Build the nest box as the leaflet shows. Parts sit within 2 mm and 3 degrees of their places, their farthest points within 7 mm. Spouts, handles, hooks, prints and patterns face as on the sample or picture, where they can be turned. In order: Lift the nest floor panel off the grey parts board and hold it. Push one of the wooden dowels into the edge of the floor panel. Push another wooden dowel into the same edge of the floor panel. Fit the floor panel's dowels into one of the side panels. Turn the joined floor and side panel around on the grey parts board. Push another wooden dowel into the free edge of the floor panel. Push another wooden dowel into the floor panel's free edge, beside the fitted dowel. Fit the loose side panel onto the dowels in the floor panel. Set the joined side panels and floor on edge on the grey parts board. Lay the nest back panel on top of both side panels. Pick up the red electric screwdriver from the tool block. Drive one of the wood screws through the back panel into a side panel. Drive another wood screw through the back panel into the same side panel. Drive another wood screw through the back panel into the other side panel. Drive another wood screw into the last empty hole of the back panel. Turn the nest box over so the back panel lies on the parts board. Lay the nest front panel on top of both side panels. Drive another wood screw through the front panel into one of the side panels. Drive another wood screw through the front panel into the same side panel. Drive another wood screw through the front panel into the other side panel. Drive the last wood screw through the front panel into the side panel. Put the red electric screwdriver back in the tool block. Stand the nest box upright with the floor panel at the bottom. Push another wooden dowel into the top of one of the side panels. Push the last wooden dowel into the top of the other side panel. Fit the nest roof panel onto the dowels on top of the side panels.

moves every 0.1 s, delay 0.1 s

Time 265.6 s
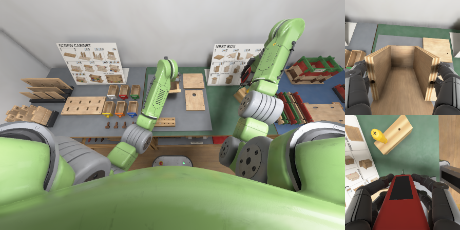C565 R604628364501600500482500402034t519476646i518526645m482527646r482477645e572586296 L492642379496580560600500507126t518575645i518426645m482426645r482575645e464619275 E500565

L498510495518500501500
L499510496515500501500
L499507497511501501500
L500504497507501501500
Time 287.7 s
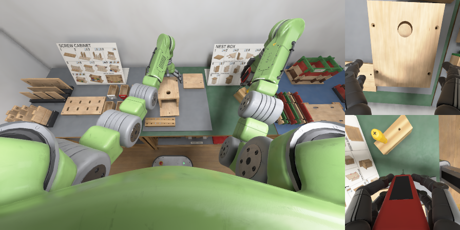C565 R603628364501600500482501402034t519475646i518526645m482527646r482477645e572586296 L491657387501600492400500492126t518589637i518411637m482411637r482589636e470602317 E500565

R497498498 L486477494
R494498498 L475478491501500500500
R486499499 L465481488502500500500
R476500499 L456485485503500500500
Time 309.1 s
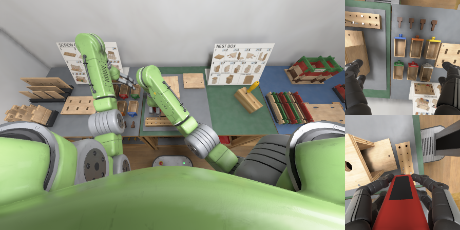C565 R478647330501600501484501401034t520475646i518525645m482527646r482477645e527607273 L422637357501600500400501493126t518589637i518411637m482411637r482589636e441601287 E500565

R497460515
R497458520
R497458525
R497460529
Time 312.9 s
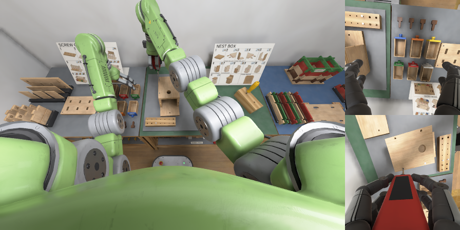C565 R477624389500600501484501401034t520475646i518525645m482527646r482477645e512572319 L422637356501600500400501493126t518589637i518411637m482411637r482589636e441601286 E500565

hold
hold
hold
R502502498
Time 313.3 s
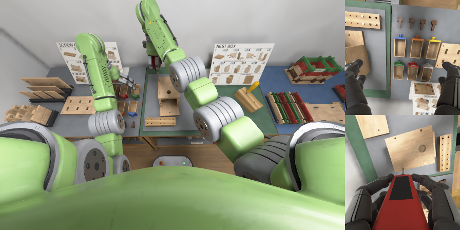C565 R477624389500600502484502401034t520475646i518525645m482527646r482477645e512573320 L422637357501600500400501493126t518589637i518411637m482411637r482589636e441602287 E500565

R502504498
R502507498
R502509498
R503511498
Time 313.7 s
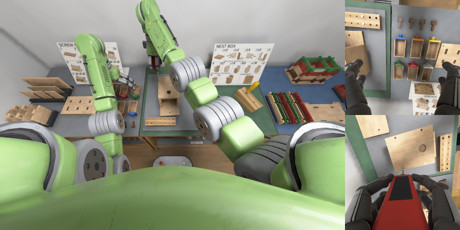C565 R476624389500600502484502401034t520475646i518525645m482527646r482477645e512573320 L422636357501600500400501493126t518589637i518411637m482411637r482589636e441602287 E500565

R502512498
R502513498
R502513497
R502514497
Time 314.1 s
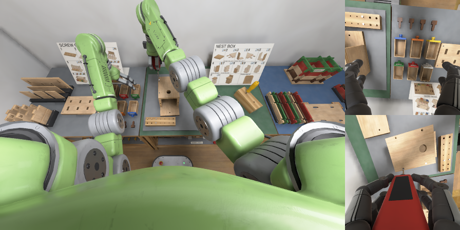C565 R476624390500600502485502401034t520475646i518525645m482527646r482477645e512573321 L422636357501600500400501493126t518589637i518411637m482411637r482589636e440602288 E500565

hold
R502514498498501499500
hold
hold
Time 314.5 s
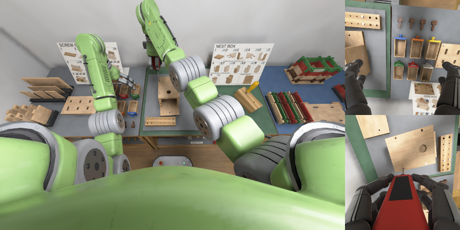C565 R476625390501600502484502401034t520475646i518525645m482527646r482477645e512573321 L422636357501600500400501493126t518589637i518411637m482411637r482589636e440602288 E500565

R502514497
hold
hold
hold
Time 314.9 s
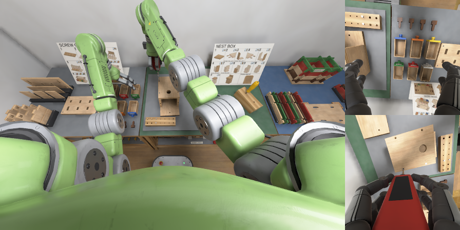C565 R476625390501600502484502401034t520475646i518525645m482527646r482477645e511572321 L422636357501600500400501493126t518589637i518411637m482411637r482589636e440602288 E500565

R503514497
hold
hold
R502514497
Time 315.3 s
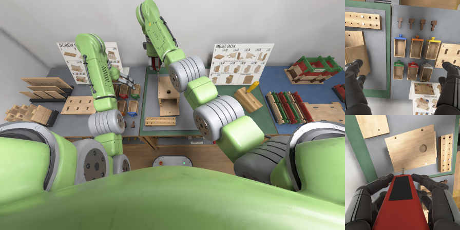C565 R476626390501600502484502401034t520475646i518525645m482527646r482477645e512573321 L422636357501600500400501493126t518589637i518411637m482411637r482589636e441602288 E500565

hold
hold
hold
R503514498
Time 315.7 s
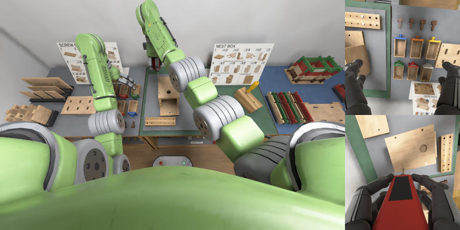C565 R476626390501600502485502401034t520475646i518525645m482527646r482477645e511573321 L422636357501600500400501493126t518589637i518411637m482411637r482589636e440602288 E500565

hold
R503514497499501500500
hold
R502514497
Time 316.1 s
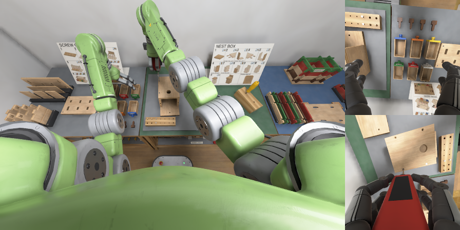C565 R476626390501600502485502401034t520475646i518525645m482527646r482477645e512574321 L422636357501600500400501493126t518589637i518411637m482411637r482589636e441602288 E500565

R502514498
hold
hold
hold
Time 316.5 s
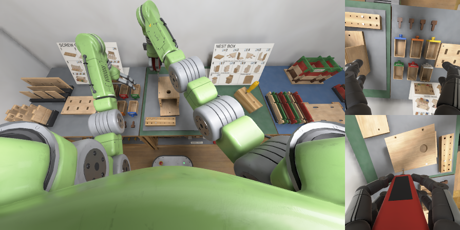C565 R476627390501600502485502401034t520475646i518525645m482527646r482477645e512574321 L422636357501600500400501493126t518589637i518411637m482411637r482589636e440602288 E500565

R502514497
hold
R503514497
hold
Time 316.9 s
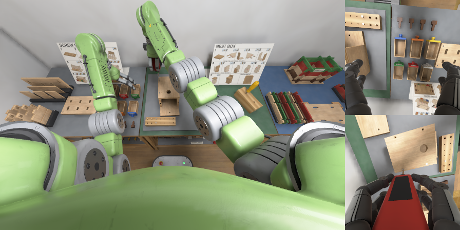C565 R476627390501600502485502401034t520475646i518525645m482527646r482477645e512574321 L422636357501600500400501493126t518589637i518411637m482411637r482589636e440602288 E500565

R502514498
R502514498
hold
R503514497
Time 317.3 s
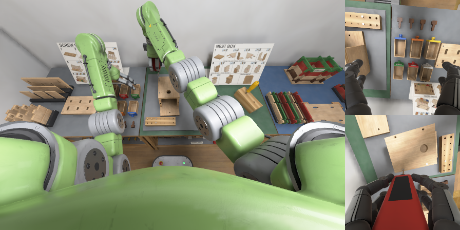C565 R476627390501600502485502401034t520475646i518525645m482527646r482477645e512574321 L422636357501600500400501493126t518589637i518411637m482411637r482589636e440602288 E500565

R503515497
hold
hold
hold
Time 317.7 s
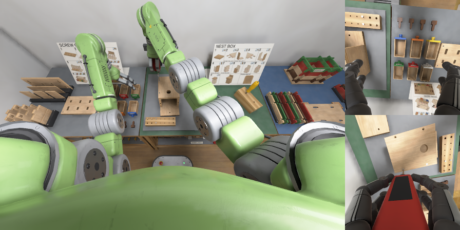C565 R476627390501600502485502401034t520475646i518525645m482527646r482477645e512575321 L422636357501600500400501493126t518589637i518411637m482411637r482589636e440602288 E500565

R502514498
hold
R502515497
hold
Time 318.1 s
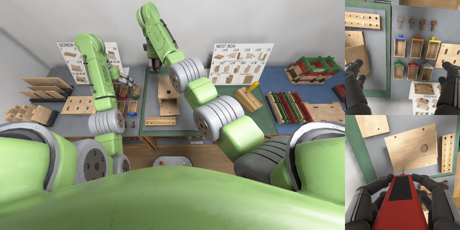C565 R476628390501600502485502401034t520475646i518525645m482527646r482477645e512574321 L422636357501600500400501493126t518589637i518411637m482411637r482589636e440602288 E500565

hold
hold
hold
hold
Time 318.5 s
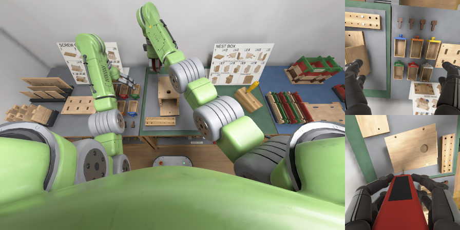C565 R476628390501600502486503401033t520475646i518525645m482527646r482477645e512574321 L422636357501600500400501493126t518589637i518411637m482411637r482589636e440602288 E500565

hold
hold
R503515498
hold
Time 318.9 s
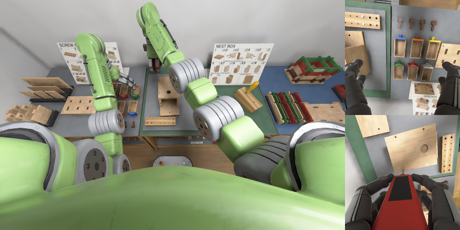C565 R476628390501600502486503401033t519475646i518525645m482527646r482477645e512574321 L422636357501600500400501493126t518589637i518411637m482411637r482589636e440602288 E500565

hold
hold
hold
hold
